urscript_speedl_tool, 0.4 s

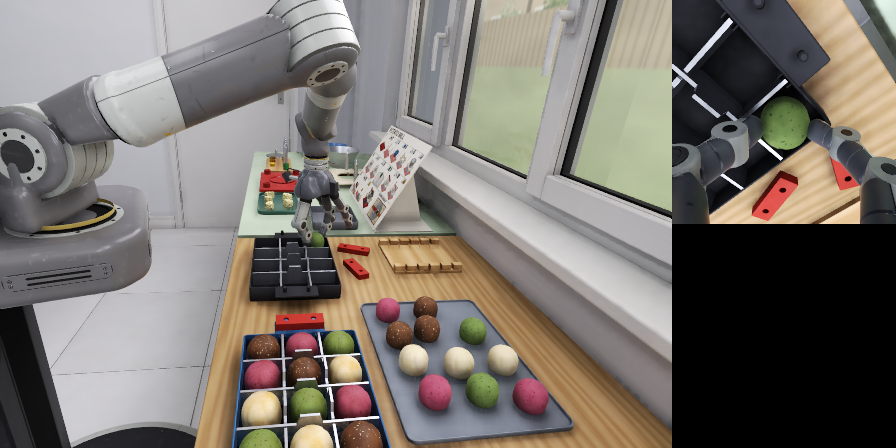R -33 403 942, 2 100 3, 60 -3 80, 37, tips 0 -30 176, 30 111 167, 0 30 179, -30 111 167. Base. Camera 462, 2 37 93, 100 -5 0

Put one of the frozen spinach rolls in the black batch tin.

speedl(in_tool([0.000, 0.000, 0.000, 0.00, 0.00, 0.00]), a=5)
rq_move(193)
set_thumb([0.000, -0.012, 0.001])
set_index([0.000, 0.000, 0.000])
set_middle([0.000, 0.020, 0.005])
set_ring([0.000, 0.000, 0.000])
set_base([0.000, 0.000, 0.000])
